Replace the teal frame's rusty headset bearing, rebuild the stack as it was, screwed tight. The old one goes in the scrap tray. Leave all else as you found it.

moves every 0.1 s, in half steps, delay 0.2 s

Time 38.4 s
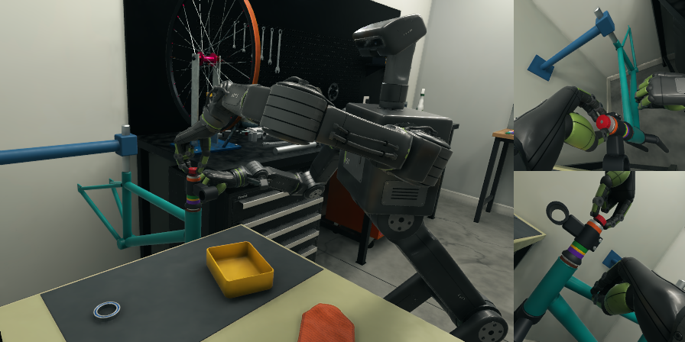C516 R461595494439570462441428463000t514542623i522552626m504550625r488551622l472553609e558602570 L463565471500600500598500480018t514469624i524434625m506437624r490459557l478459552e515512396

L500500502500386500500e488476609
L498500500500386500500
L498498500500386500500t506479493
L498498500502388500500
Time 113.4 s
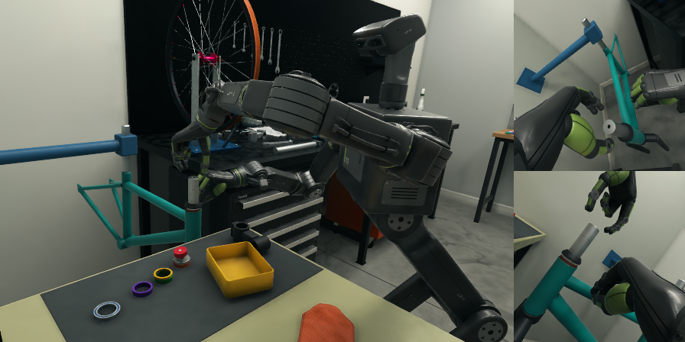C516 R461596495439570462441428463000t515542624i522551626m504550625r488551622l472553609e558602570 L462569472501600500585499447053t515487624i523420625m506419625r490460566l479461559e517514391

L502564498e491528505
L502546498e493522503
L502530498
L502520500
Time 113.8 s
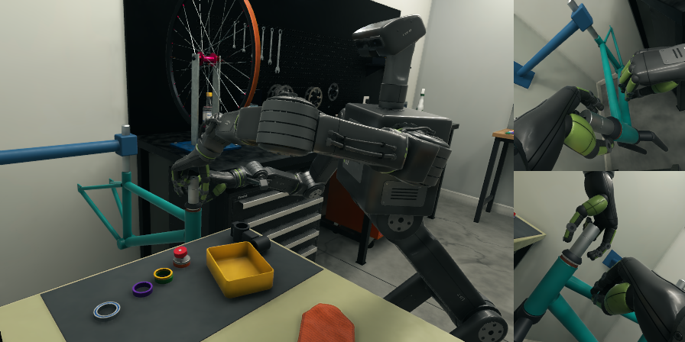C516 R461596494439570462441428463000t515542624i522551626m504550625r488551622l472553609e558602570 L462585472501600500585499447053t515487624i523420625m506419625r490460566l479461559e515521391

L502510498
hold
hold
hold
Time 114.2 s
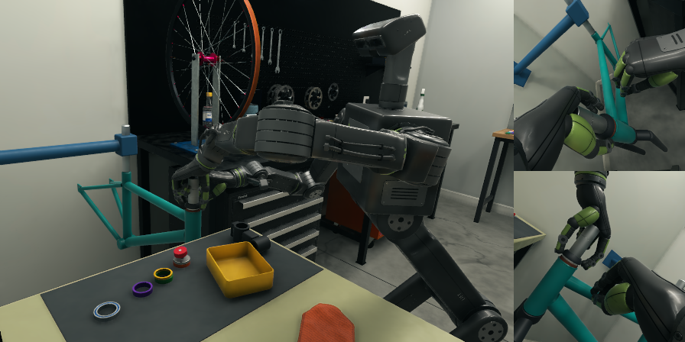C516 R461596494439570462441428463000t515542624i522551626m504550625r488551622l472553609e558602570 L462589472500600500585500447053t515487624i523420625m506419625r490460566l479461559e515522392

Lt500488500i500512500m500512500
hold
Lt500492500i500512500m500512500
L500500500t500493499i500502499m500501499r500500499
Lt501476494i499509497m500508496r500500497l500500498
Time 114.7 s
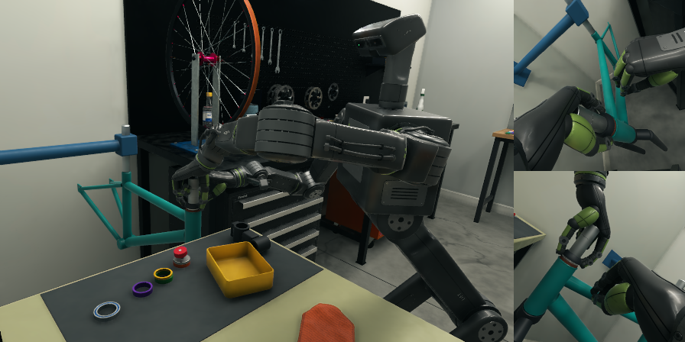C516 R461596494439570462441428463000t515542624i522551626m504550625r488551622l472553609e558602570 L462589472501600500585499447040t515483625i524429626m506428626r490460566l479461559e515522392

Lt503460487i498516495m499514494
Lt504457484i498518494m499516493r500500497l501500497
Lt504456483i497521494m499519493r500500497
Ll501499498
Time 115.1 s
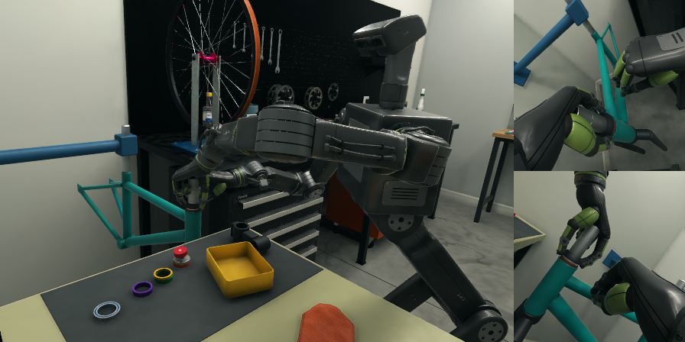C516 R461596494439570462441428463000t515542624i522551626m504550625r488551622l472553609e558602570 L462590472501600500585499447037t515481624i524430625m506429624r490460563l479461557e515522392

Lr500500497l501499498
Lr500500497l500500498
Ll500500498
L500496498r500499497l500500498
L500492498
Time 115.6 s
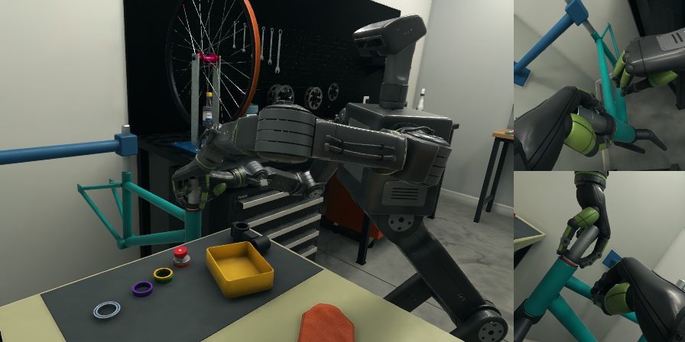C516 R461596494439570462441428463000t515542624i522551626m504550625r488551622l472553609e558602570 L462590472501600499585499447036t515481625i524430625m505430624r491460560l479460554e514522392

L500488498l500499498
L502484498
L502476498r499499499
L502468500
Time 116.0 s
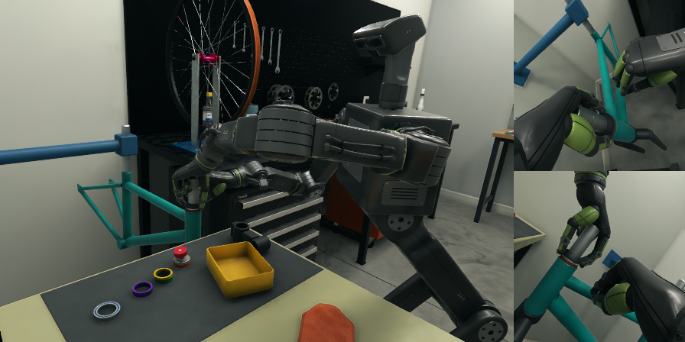C516 R461596494439570462441428463000t515542624i522551626m504550625r488551622l472553609e558602570 L462589472501600499585499447036t516481624i524429625m505430624r491459557l479459552e515522391

L502464500
L502458500i497522493r500499499l500499499
L502458498
L502460498
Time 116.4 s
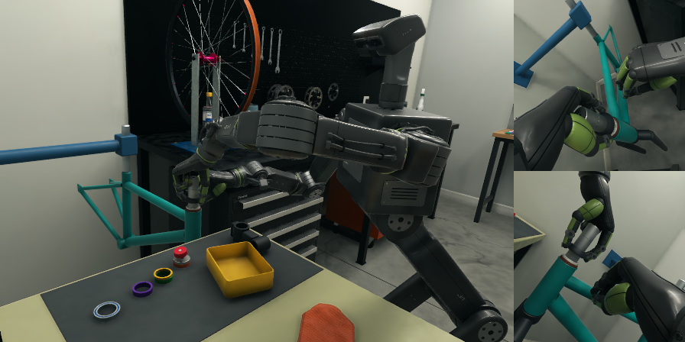C516 R461596494439570462441428463000t515542624i522551626m504550625r488551622l472553609e558602570 L462585472500600500585500447036t516481624i524429626m505429625r490458556l479459551e515520391

L502464500
L502470500e504482503
L502478500
hold
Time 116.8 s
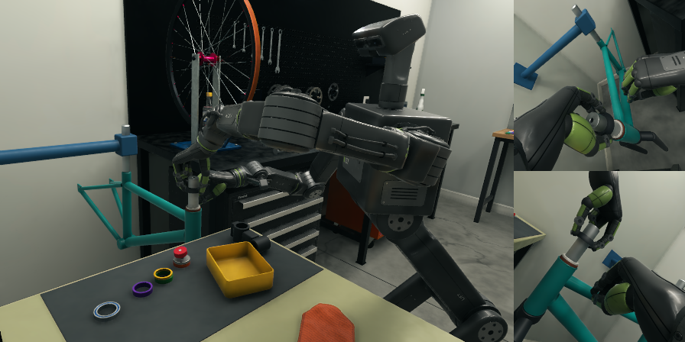C516 R461596494439570462441428463000t515542624i522551626m504550625r488551622l472553609e558602570 L462577472500600500585500447036t515480624i524429626m505429625r490458556l478458551e517516391

L502494498
hold
hold
L502486500t503462486i497521493m501517494
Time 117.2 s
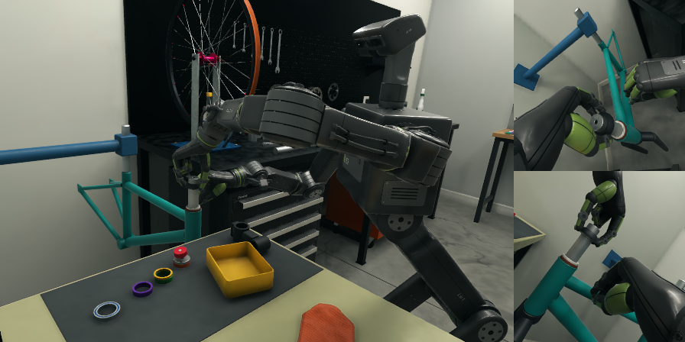C516 R461596494439570462441428463000t515542624i522551626m504550625r488551622l472553609e558602570 L462575472500600500585500447036t515480624i524429626m505429625r490457556l478458551e517515391

L502478500t502464488i497520494m501516495
L502476500t502466489i497519494m501515495
L502478498t502467490i497518495m501514495
L502480498t503468490i497517495
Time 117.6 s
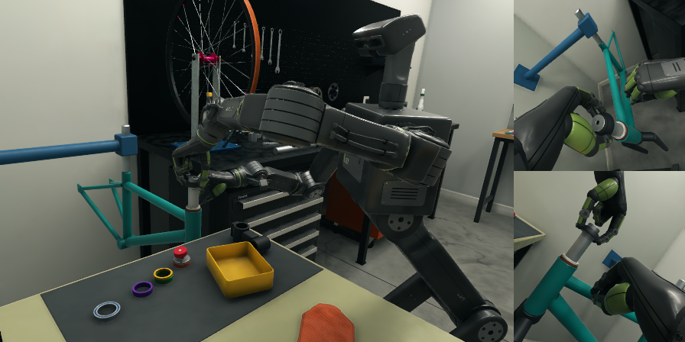C516 R461596494439570462441428463000t515542624i522551626m504550625r488551622l472553609e558602570 L462573472500600500585500447037t515481624i525429626m506429625r490458556l478458551e517514391

L502482498t503469491m500514495
L502482498m500513495
L502482498
L502482498t503470491
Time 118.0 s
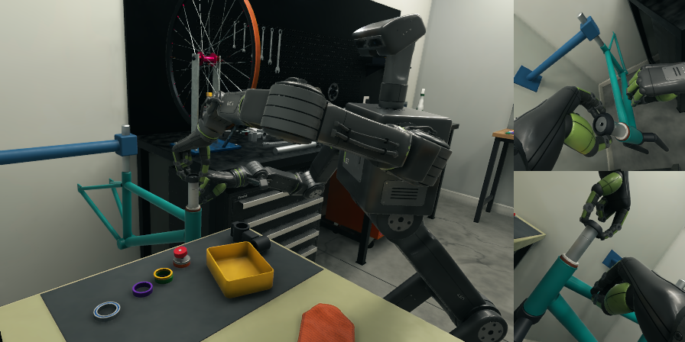C516 R461596494439570462441428463000t515542624i522551626m504550625r488551622l472553609e558602570 L462570472500600500585500447037t514481624i524429626m506429625r490457556l478458551e518513390

L502484498i497516495m500513496
hold
L502500500
hold
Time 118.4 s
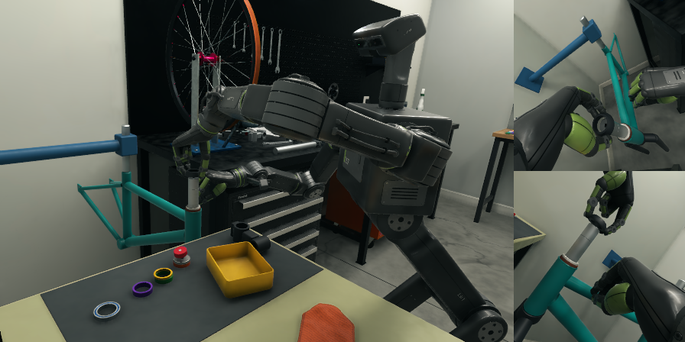C516 R461596494439570462441428463000t515542624i522551626m504550625r488551622l472553609e558602570 L462567472500600500585500447037t515481624i524429625m506429625r490458556l478458551e518512390

hold
L504488499t503472492i497515496m500512496
L503476494t503475494i497514497m500511497
L501464480t503477495i498513497m500510497
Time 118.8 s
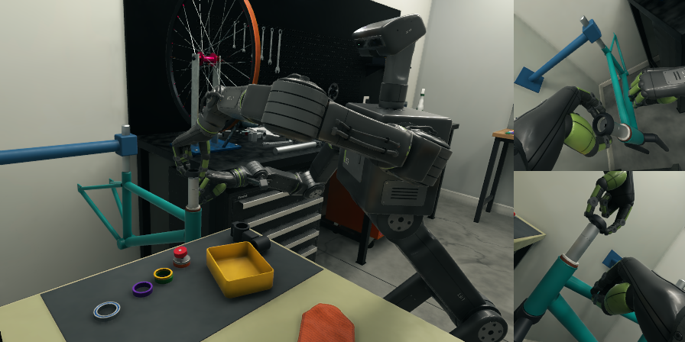C516 R461596494439570462441428463000t515542624i522551626m504550625r488551622l472553609e558602570 L462567472500600500585500447037t515481624i524429625m506428625r490457556l478458551e518512391

L499466462t502478495i498513497m501509497e518488474
L497482433t502479495i498513497e527498453
L495502410i498512497m501508497e531514440
L493516396t502480496e536524432
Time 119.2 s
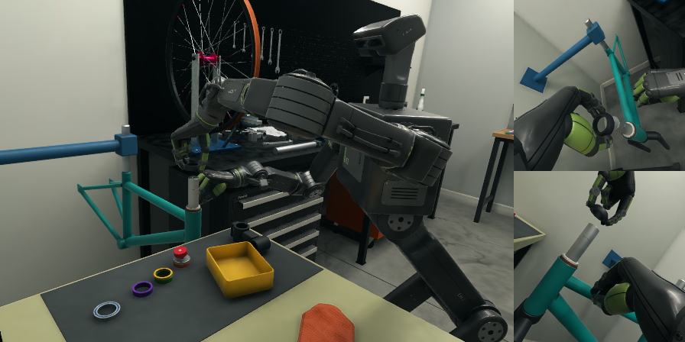C516 R461596495439570462441428463000t515542624i522551626m504550625r488551622l472553609e558602570 L462561466500600500585500447038t515481624i524428625m506428625r490457556l478458551e522510385

L491520392m500508498e538528435
L491518392e541530437
L493518392t502481496i498511497e542530443
L493518392e541526451
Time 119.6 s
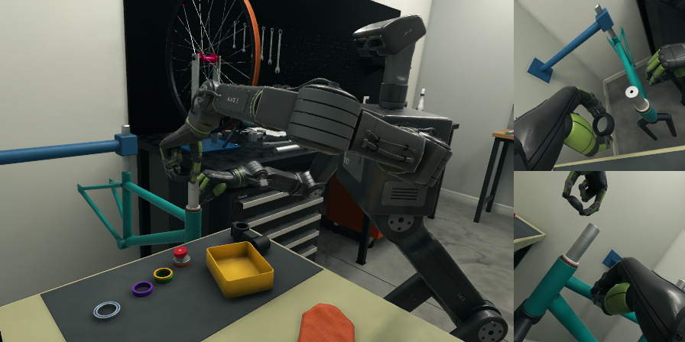C516 R461596494439570462441428463000t515542624i522551626m504550625r488551622l472553609e558602570 L460564447500600500585500447038t515482624i524428625m507428625r490457556l478458551e528514374

L491518392i498511498
L491518394
L491518394
L491518394
